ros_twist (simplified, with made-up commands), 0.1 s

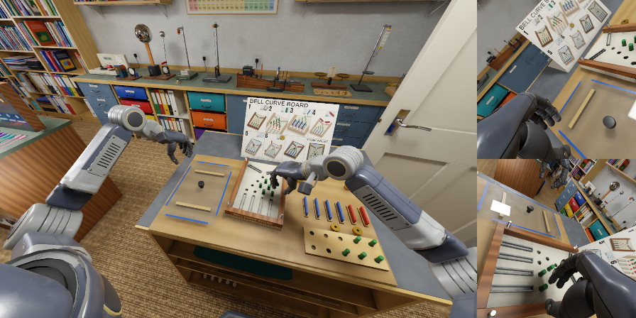R 515 -49 106, 6 5 -100, 56 82 8, 24, tips 15 28 124, 24 67 126, 6 67 125, -10 40 66, -22 39 59. L 550 333 151, 0 0 -100, -91 42 0, 39, tips 15 -20 124, 21 -74 125, 4 -74 125, -12 -74 122, -28 -76 109. Base. Camera 117 18 563, 74 16 -65, 21 -98 0

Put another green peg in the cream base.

right_twist: {linear: {x: -0.140, y: -0.199, z: 0.017}, angular: {x: 0.00, y: 0.00, z: 0.00}}
right_gripper: {position: 0.024}
right_thumb: {thumb_x: 0.000, thumb_y: 0.000, thumb_z: 0.000}
right_index: {index_x: 0.000, index_y: 0.000, index_z: 0.000}
right_middle: {middle_x: 0.000, middle_y: 0.000, middle_z: 0.000}
right_ring: {ring_x: 0.000, ring_y: 0.000, ring_z: 0.000}
right_little: {little_x: 0.000, little_y: 0.000, little_z: 0.000}
left_twist: {linear: {x: 0.000, y: 0.000, z: 0.000}, angular: {x: 0.00, y: 0.00, z: 0.00}}
left_gripper: {position: 0.040}
left_thumb: {thumb_x: 0.000, thumb_y: 0.000, thumb_z: 0.000}
left_index: {index_x: 0.000, index_y: 0.000, index_z: 0.000}
left_middle: {middle_x: 0.000, middle_y: 0.000, middle_z: 0.000}
left_ring: {ring_x: 0.000, ring_y: 0.000, ring_z: 0.000}
left_little: {little_x: 0.000, little_y: 0.000, little_z: 0.000}
cmd_vel: {linear: {x: 0.000, y: 0.000}, angular: {z: 0.00}}
